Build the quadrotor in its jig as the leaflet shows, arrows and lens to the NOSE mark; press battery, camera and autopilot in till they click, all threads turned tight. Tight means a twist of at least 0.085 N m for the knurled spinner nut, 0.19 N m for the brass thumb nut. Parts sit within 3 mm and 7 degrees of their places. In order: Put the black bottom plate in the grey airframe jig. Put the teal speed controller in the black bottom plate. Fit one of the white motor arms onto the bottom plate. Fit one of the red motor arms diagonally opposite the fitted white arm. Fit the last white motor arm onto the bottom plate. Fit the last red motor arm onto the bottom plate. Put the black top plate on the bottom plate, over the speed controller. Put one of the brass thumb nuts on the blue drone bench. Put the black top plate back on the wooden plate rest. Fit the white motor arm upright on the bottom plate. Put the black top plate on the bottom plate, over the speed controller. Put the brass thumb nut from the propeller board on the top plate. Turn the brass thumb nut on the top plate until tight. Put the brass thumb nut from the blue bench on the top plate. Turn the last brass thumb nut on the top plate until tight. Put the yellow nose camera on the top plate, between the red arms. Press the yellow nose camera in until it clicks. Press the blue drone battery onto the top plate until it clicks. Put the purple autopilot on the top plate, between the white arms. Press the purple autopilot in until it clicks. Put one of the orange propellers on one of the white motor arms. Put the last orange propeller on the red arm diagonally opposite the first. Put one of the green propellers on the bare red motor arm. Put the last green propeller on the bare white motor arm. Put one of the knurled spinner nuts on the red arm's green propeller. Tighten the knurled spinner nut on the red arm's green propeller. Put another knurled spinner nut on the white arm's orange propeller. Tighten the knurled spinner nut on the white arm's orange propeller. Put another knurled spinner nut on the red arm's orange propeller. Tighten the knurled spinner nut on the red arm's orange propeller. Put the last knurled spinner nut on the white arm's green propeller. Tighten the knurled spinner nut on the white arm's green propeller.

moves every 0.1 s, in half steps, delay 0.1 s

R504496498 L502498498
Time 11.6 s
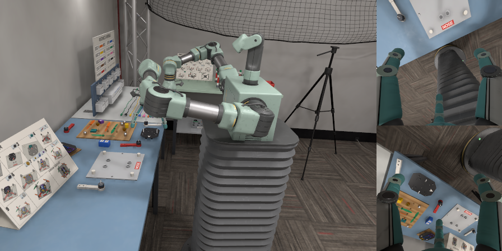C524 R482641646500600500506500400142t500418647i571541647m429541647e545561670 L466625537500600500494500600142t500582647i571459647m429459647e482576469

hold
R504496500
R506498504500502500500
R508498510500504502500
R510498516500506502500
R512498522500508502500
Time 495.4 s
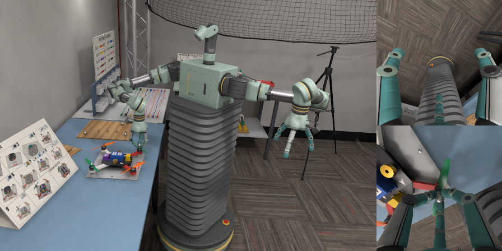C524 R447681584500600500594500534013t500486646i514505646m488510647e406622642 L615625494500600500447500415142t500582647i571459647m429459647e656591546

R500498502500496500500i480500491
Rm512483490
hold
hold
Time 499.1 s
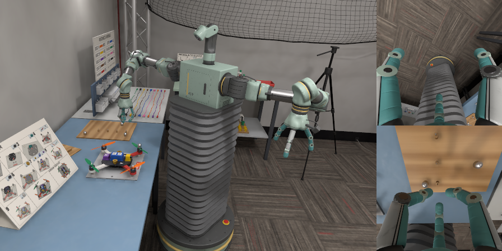C524 R412676661501600500548500588031t500477646i520511646m480512647e428587721 L615625494500600500447500415142t500582647i571459647m429459647e656591545

R436538643500460502500e552468541
R449544613500468502500e530482522
R465546582500478500500
R481538546
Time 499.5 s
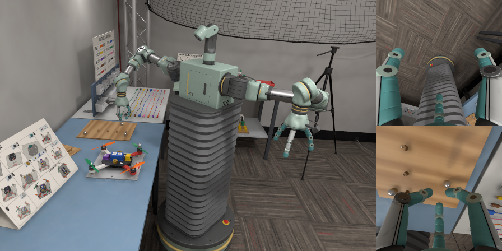C524 R403683680501600500531500595031t500477646i520511646m480512647e434583727 L614625494500600500447500415142t500582647i571459647m429459647e656591545

R492526522500494500500
hold
hold
hold
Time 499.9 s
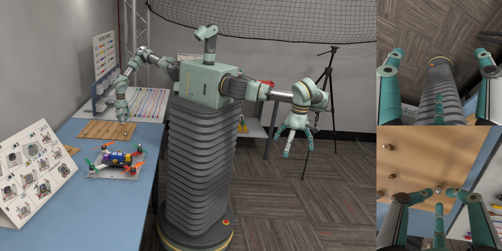C524 R401687682501600500528500596031t500477646i520511646m480512647e434583726 L614625494500600500447500415142t500582647i571459647m429459647e656591545

hold
R502502500500488502500
R502508500500478502500
R502514500500472502500
R500518500500472502500
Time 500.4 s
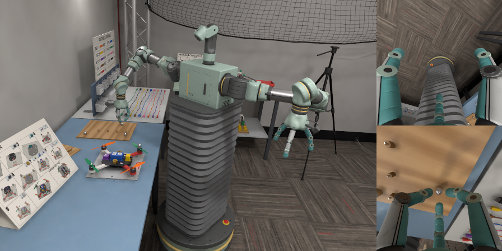C524 R401688682500600500520500598031t500477646i520511646m480512647e433584726 L614625494500600500447500415142t500582647i571459647m429459647e656591545

R500528502
R500536502500488500500
R502534502
R502524500
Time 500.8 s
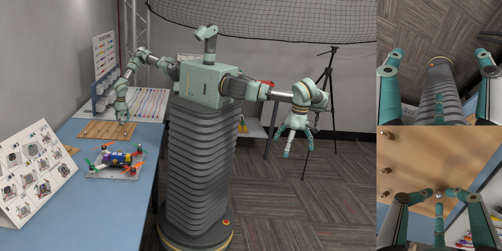C524 R401693682500600500511500599031t500477646i520511646m480512647e430585724 L614625494500600500447500415142t500582647i571459647m429459647e656591545

hold
hold
hold
Rt500504500i497498500m504498500
R500498502m504497500
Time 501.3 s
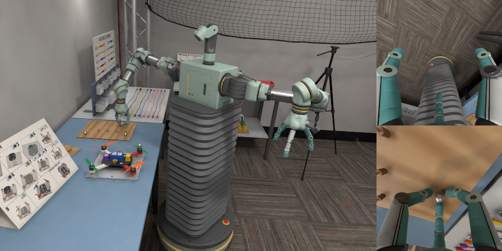C524 R401694682500600500511500599031t500477646i520511646m480512647e430586723 L614625494500600500447500415142t500582647i571459647m429459647e656591545

Rt500504500i497498500m504497500
Rt500504500i496498500m504497500
Rt500504500m505497500
Rt500504500i496498500m505497500
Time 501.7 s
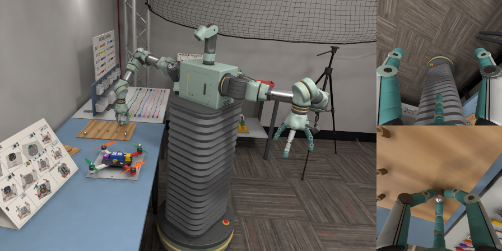C524 R401694682500600500511500599020t500482646i516509646m485509647e430586723 L614625494500600500447500415142t500582647i571459647m429459647e656591545

Rt500504500i496498500m505497499
Rt500501500i499500500m502499499
Rt500504498i495497497m506496496
Rt500507496i491495495m510494494
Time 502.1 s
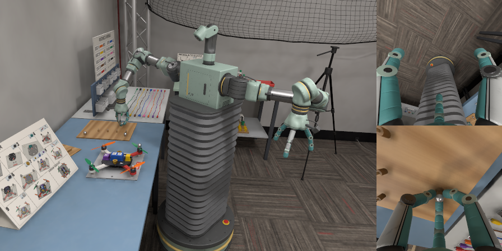C524 R401694682500600500511500599016t500484647i514508647m487508647e430586723 L614625494500600500447500415142t500582647i571459647m429459647e656591545

Rt500509495i489494494m512493493
Rt500508496
Rt500505498i493497497m508495496
hold
